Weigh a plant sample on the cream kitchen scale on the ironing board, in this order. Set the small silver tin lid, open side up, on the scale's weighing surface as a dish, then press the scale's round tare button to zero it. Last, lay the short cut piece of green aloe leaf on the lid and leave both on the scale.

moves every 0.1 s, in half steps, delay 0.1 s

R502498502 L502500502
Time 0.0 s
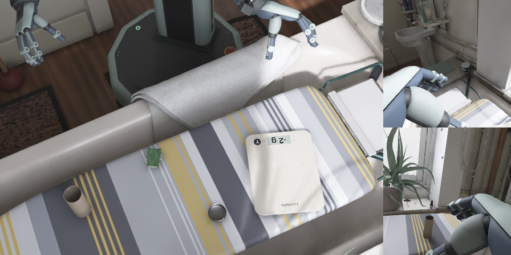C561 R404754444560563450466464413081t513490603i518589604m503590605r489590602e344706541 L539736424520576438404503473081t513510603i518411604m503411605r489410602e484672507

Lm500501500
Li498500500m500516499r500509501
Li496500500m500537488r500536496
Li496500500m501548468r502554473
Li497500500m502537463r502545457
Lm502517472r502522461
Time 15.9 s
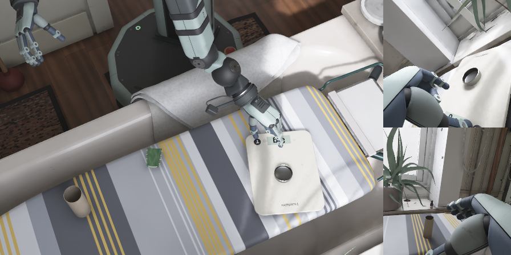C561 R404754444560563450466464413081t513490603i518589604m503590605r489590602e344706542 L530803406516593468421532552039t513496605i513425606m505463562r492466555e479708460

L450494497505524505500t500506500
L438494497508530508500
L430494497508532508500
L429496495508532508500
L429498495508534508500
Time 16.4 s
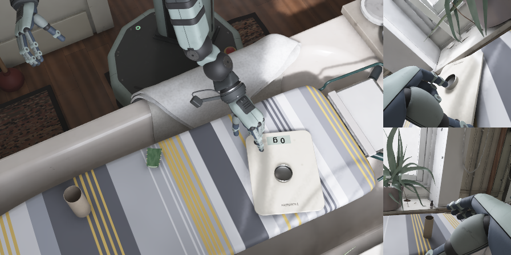C561 R404754444560563450466464413081t513490603i518589604m503590605r489590602e344706542 L514802405504596471434524571048t513502604i513419606m505463562r492466555e478701464

L429498495506534511500
L429500495506534511500
L429504495508534508500
L429504495508534508500
L429506495508532508500
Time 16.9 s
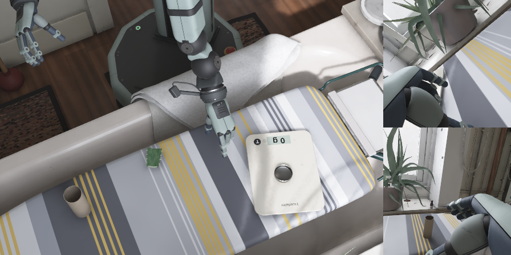C561 R404754444560563450466464413081t513490603i518589604m503590605r489590602e344706542 L495802404488597479458514589048t513502605i513419606m505463562r492466555e481697466

L429508495508532508500
L427510493508534510500
L427512493508534510500e505512487
L429514495508534508500
L431514495508532508500
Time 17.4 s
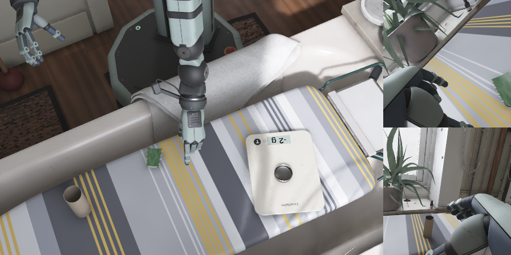C561 R404754444560563450466464413081t513490603i518589604m503590605r489590602e344706542 L477804402477597490483506598048t513502605i513419606m505463562r492466555e482698464

L436516496506530509500
L448512497506524507500
L465508497503516505500
L484502500501508504500
hold
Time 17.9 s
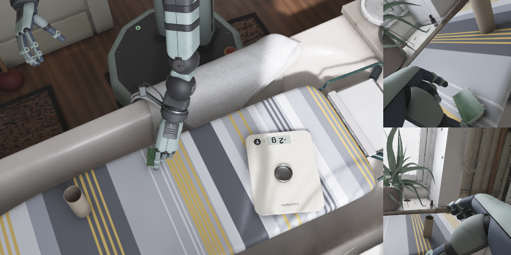C561 R404754444560563450466464413081t513490603i518589604m503590605r489590602e344706542 L461808401470595502507500600048t513502605i513419606m505463562r492466555e483703460

L500498502500500500500
hold
L500500500
L500502502
L499506504
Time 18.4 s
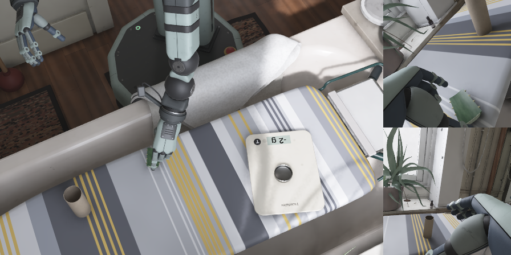C561 R404754444560563450466464413081t513490603i518589604m503590605r489590602e344706542 L460808401470595502508500600048t513502605i513419606m505463562r492466555e483703461

L497508505
L497508505
L497508505
L499508504502500500500
L500510502
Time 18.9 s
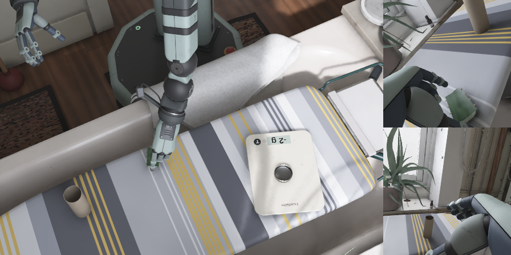C561 R404754444560563450466464413081t513490603i518589604m503590605r489590602e344706542 L459811402470595502508500600048t513502605i513419606m505463562r492466555e482705460

L500510500
L500510502
L500510502
L500510502
L500508500
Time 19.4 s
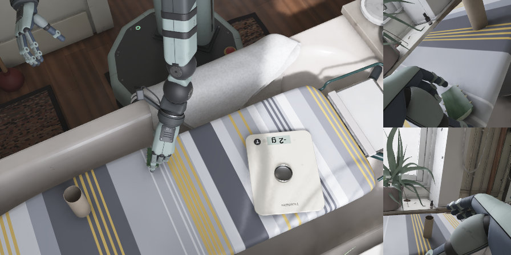C561 R404754444560563450466464413081t513490603i518589604m503590605r489590602e344706542 L459814402470595503508499600048t513502605i513419606m505463562r492466555e482707459

L502508502
L502508502
L502508502
L502498502
L500498502
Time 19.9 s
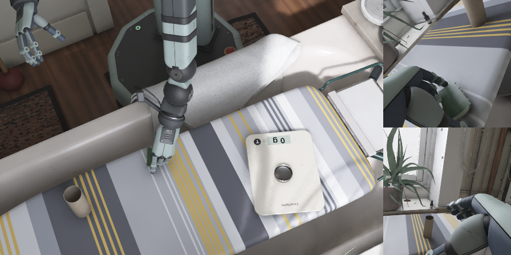C561 R404754444560563450466464413081t513490603i518589604m503590605r489590602e344706542 L459815402470595503508500600048t513502604i513419606m505463562r492466555e482708458

hold
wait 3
Li500499500
L502498500t500496500i500503500
L502496500t500493500i500506500
Lt500490500i500510500
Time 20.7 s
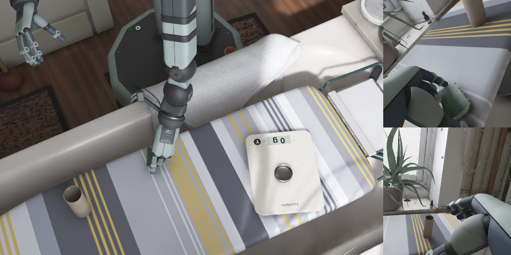C561 R404754444560563450466464413081t513490603i518589604m503590605r489590602e344706542 L459815402470595503508499600046t513500605i513420606m505463562r492466555e482708458

Lt500489500i500510500
L500498502t500489500i500510500
Lt500490500i500510500
Lt500502500i500500499
Lt500498500i500504500m500500499r500500499
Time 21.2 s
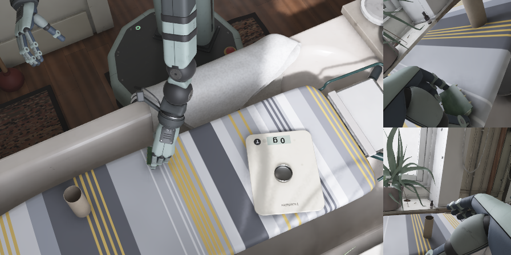C561 R404754444560563450466464413081t513490603i518589604m503590605r489590602e344706542 L459815402470595503508499600030t513490605i513431606m505463562r492466555e482708458

Lt500494499i500506499m500500497r500500497
hold
Lt501490499i501509499m500500497
Li501509499m500500497r500500498
L502496502r500500498
L504484501t500491499m500500497r500500498
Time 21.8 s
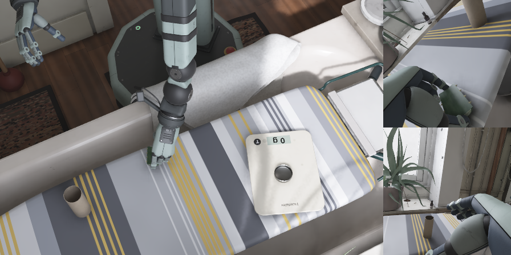C561 R404754444560563450466464413081t513490603i518589604m503590605r489590602e344706542 L459815402470595503508499600029t513489604i513432605m505463558r492466552e482708458

L508466500r500500498
L518444498500498500500
L532430497500494500500m500500498r500499498
L558438492500488500500
L579458487500480502500
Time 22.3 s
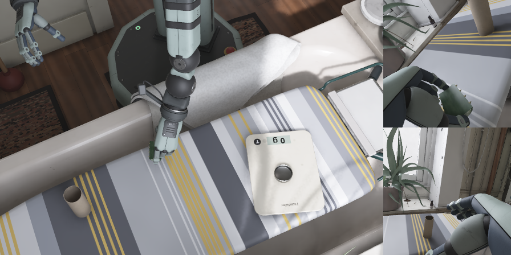C561 R404754444560563450466464413081t513490603i518589604m503590605r489590602e344706542 L464803401470595502505500600029t513489604i513432605m505463555r492466549e487697463

L595480483500474502500m500499498r500499499
L602492482500472500500
L605498483500470500500
L602500482498470500500
L602500482498470500500
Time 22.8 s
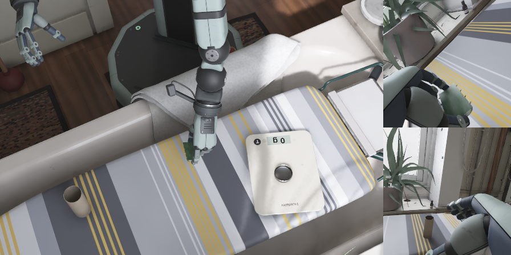C561 R404754444560563450466464413081t513490603i518589604m503590605r489590602e344706542 L489799396469595494480499598030t513489604i513432605m505462552r492464547e499695462

L602498482500470498500
L603498484500470500500e532510489
L603498484500470500500
L602500482500470500500
L602500482500472498500
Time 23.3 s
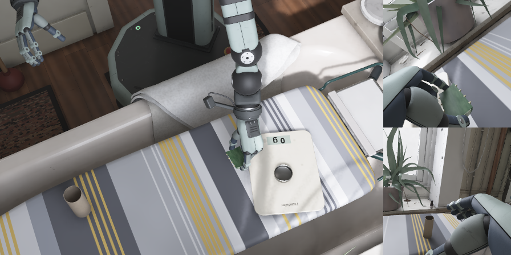C561 R404754444560563450466464413081t513490603i518589604m503590605r489590602e344706542 L517799391472595486454500589030t513489604i513432605m505462552r492464547e509697459

L597506483498474498500
L587514485498478500500
L565524490500486500500
L544526495500492500500
L520516498
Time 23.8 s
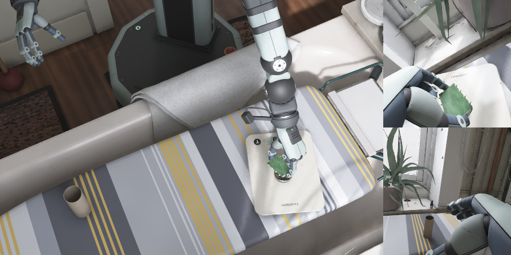C561 R404754444560563450466464413081t513490603i518589604m503590605r489590602e344706542 L539803386475595481438500579030t513489604i513432605m505462552r492464547e518703456

hold
hold
L498498502
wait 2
L498500502
L498504502
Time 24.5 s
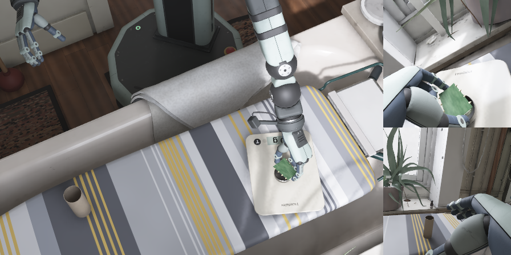C561 R404754444560563450466464413081t513490603i518589604m503590605r489590602e344706542 L540805386476595480438500578030t513489604i513432605m505462552r492464547e518704455

L498508500
L498508500
L498506500
L500506502
L500506502
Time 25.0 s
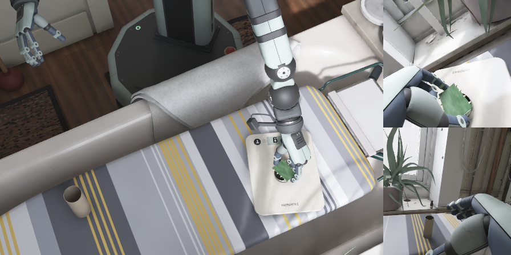C561 R404754444560563450466464413081t513490603i518589604m503590605r489590602e344706542 L540807386476595481438500578030t513489604i513432605m505462552r492464547e518706454

L500506502
L500506502
L500498502
hold
hold
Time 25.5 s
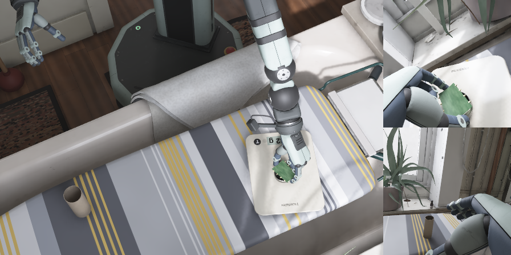C561 R404754444560563450466464413081t513490603i518589604m503590605r489590602e344706542 L540808386475595481438500578030t513489604i513432605m505462552r492464547e519706454

hold
hold
hold
hold
L500498502502500498500t500496500i500504500
